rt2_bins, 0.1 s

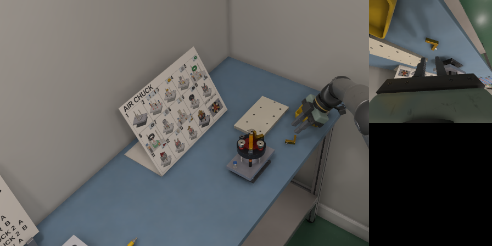R 633 -64 74, 32 51 -80, -91 40 -10, 24. Base. Camera -197 790 1256, 65 -31 -70, -51 -85 -9

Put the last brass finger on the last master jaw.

0 128 128 128 123 130 147 199 128 128 128
